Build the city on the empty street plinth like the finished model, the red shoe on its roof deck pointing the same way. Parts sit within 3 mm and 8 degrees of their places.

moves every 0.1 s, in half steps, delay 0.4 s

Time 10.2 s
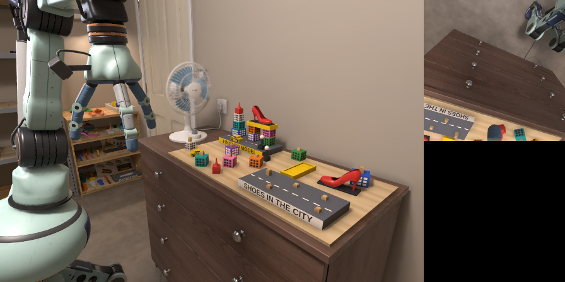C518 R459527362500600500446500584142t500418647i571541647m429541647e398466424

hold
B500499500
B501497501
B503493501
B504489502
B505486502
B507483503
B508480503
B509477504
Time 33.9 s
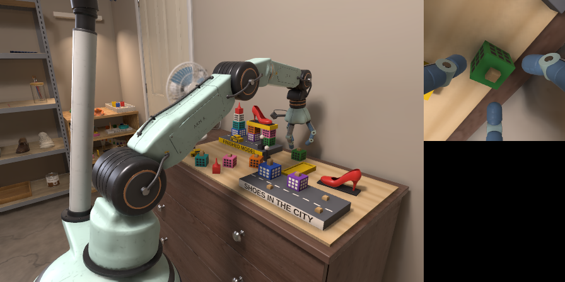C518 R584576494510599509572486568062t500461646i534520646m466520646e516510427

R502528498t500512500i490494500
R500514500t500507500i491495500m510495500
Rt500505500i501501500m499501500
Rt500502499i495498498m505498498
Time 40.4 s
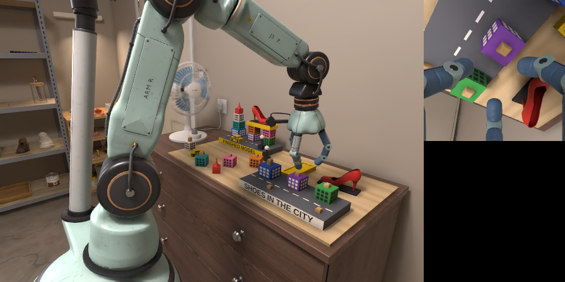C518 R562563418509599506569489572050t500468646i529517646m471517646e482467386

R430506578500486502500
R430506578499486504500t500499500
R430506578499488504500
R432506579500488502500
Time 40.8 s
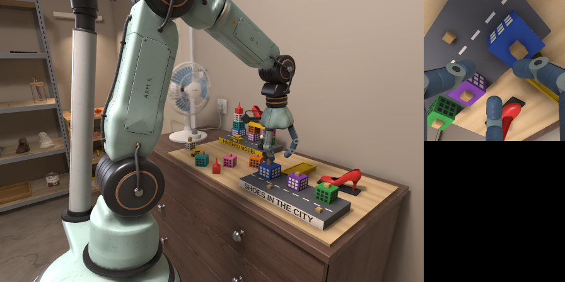C518 R549565432508600505563491577042t500471646i525515646m475515646e478466387

R432508579500488502500
R432508579497488504500
R430506580499486504500
R430506578499486504500
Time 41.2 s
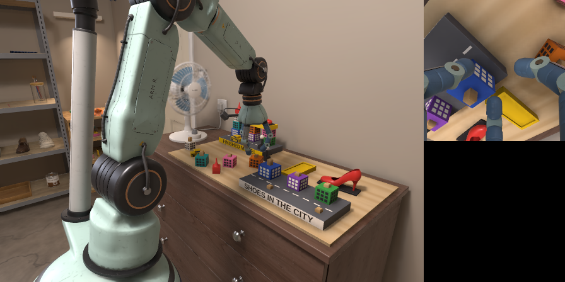C518 R531566452506600504554493584045t500469647i527515647m474515647e477466390

R430506578499488504500
R432508579499488504500
R432508579500488502500
R432506579500488502500
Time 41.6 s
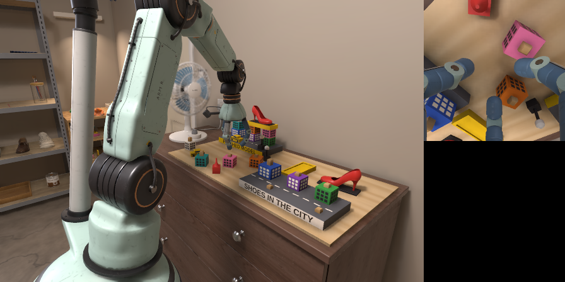C518 R516568469505600503546495589046t500469647i527515647m474515647e478468397

R432506579499488504500
R435508575499488504500
R440510568500488502500
R454518550500488502500
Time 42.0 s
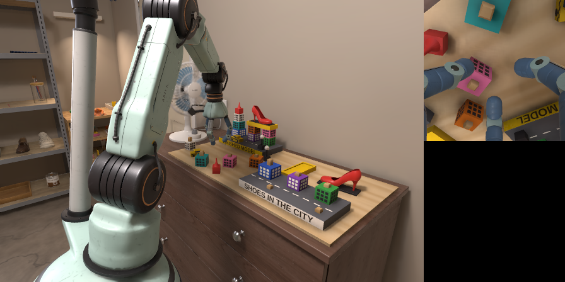C518 R503569484503600502539497592046t500469647i527515647m474515647e478473409

R474530528500492502500
R490528512500496502500
R497514504
hold
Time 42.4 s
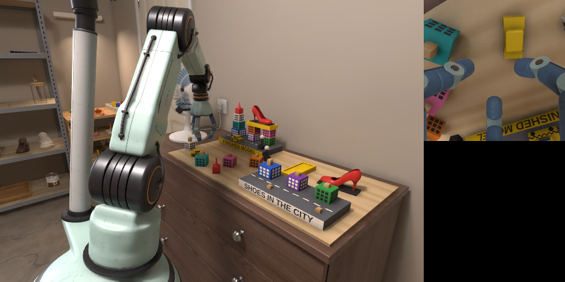C518 R486570503501600500529499596046t500469647i527515647m474515647e475479422

hold
hold
R506518503
R511536504500498500500
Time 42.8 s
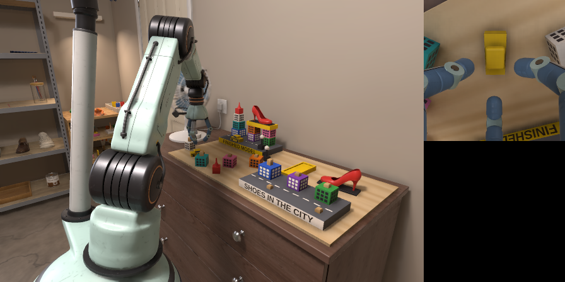C518 R483575507500600499525501597046t500469647i527515647m474515647e475482426

R511548504
R509552504t500506500i494497500m506497500
R506546501t500512500i489494500m511494500
R504534501t500512500i489493500m511494500
